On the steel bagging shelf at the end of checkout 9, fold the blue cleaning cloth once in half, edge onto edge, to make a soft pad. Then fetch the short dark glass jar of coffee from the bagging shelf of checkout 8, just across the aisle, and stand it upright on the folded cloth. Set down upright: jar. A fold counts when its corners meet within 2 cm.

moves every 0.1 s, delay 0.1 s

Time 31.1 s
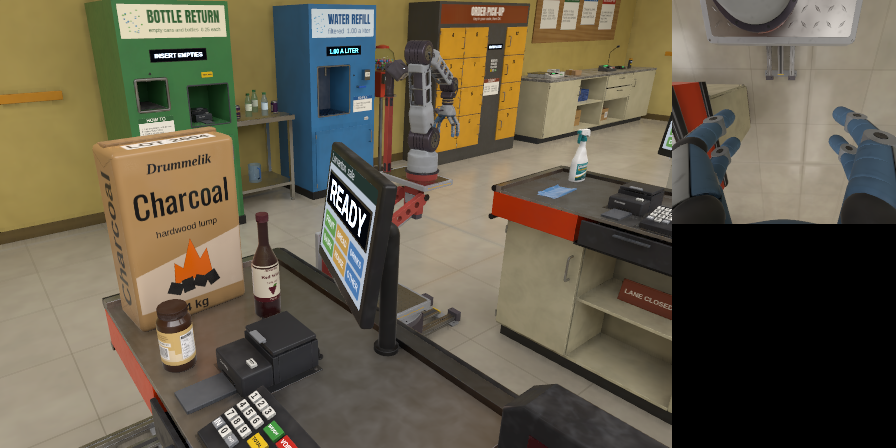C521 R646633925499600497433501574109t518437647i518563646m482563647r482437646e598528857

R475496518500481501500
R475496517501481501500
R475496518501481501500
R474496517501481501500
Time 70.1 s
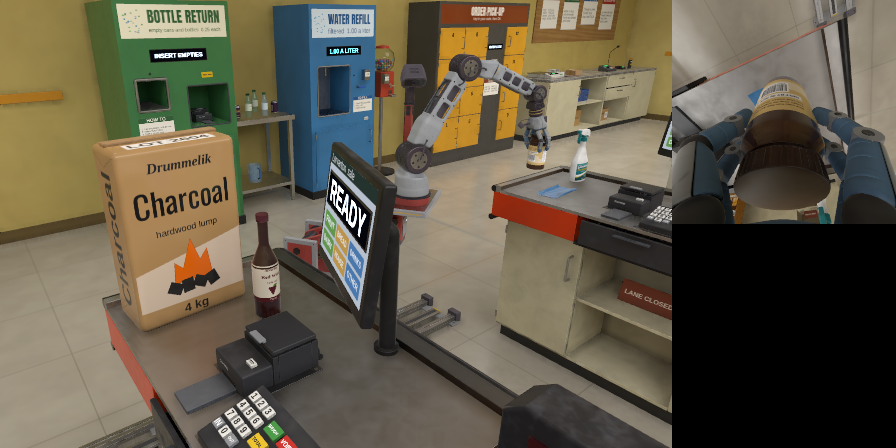C521 R738632828519598505473500596063t519459646i518538646m482540646r482458646e639542799

R555517504i503464489m503464490r503538490
R552523504500501499500i503464489m503464490r503538490
R540533503500501499500i503464489m503464490r503538490
R527542502i503464489m503464490r503538490
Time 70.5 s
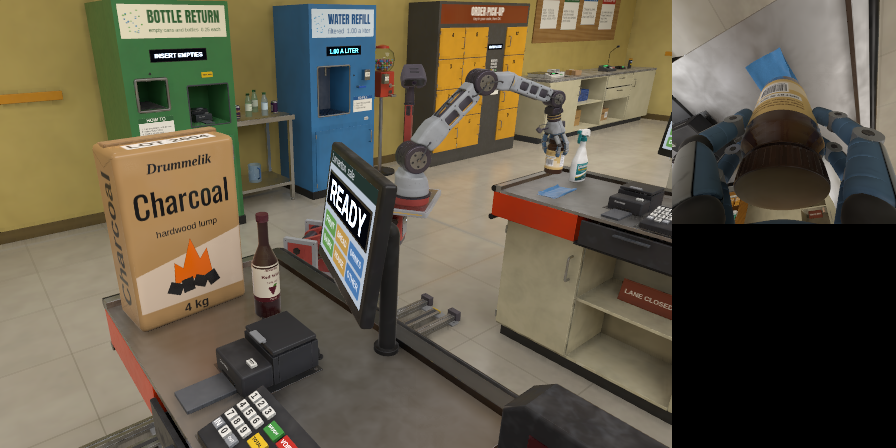C521 R763641830519598505475500597063t519459646i518538646m482540646r482458646e662562803

R513543501i503464489m503464490r503538490
R505538501i503464489m503464490r503538490
R500527500i503464489m503464490r503538490
R499519500i503464489m503464490r503538490
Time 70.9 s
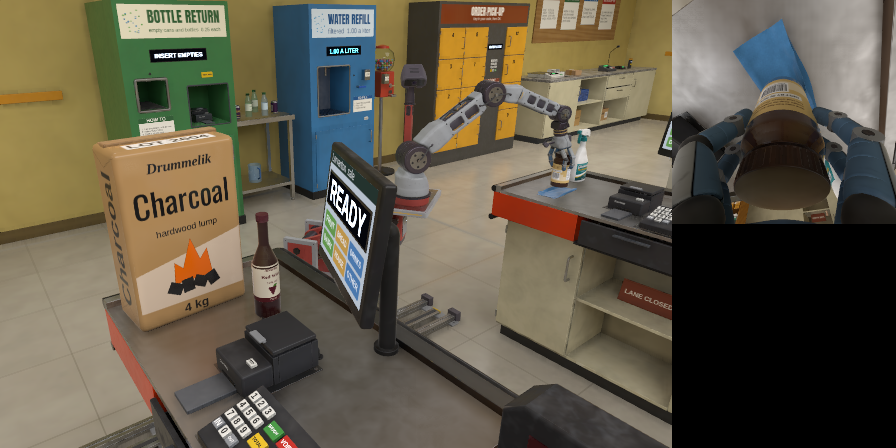C521 R768656830520598505475500597063t519459646i518538646m482540646r482458646e667568804

R500512500i503464489m503464490r503538490
R500508500i503464489m503464490r503538490
R500505500i503464489m503464490r503538490
Ri503464489m504464490r503538490
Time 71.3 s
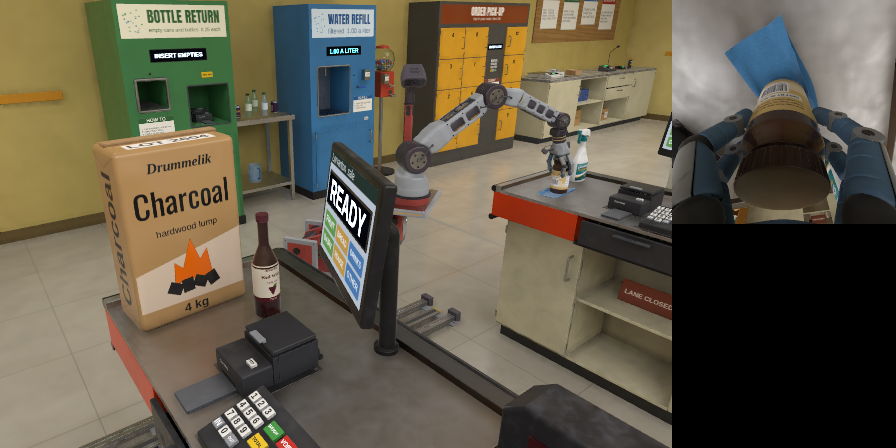C521 R768663830520598505475500597063t519459646i518538646m482540646r482458646e668570804

Ri503464489m504464490r503538490
Ri503464489m504464490r504538490
Ri503464489m504464490r504538490
R500502500t499516498i502476495m502476496r502526496
Rt500504500i501494500m501494500r501506500
Rt500499500i500501500m500501500r500499500
hold
Rt500499500
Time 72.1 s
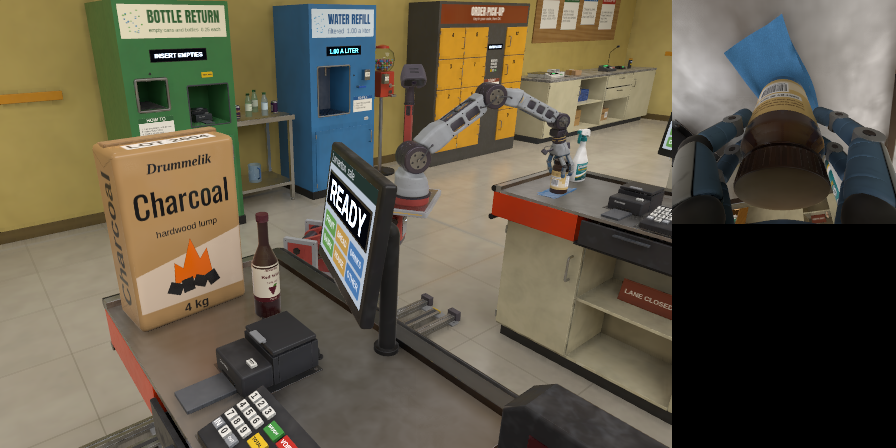C521 R768663830520598505475500597067t519457646i518540646m482542646r482455646e669570804

Ri500501500m500501500r500499500
Rt500497500i500503500m500503500r500497500
Rt500493500i500510500m500507500r500493500
Rt500490500i500512500m500510500r500490500
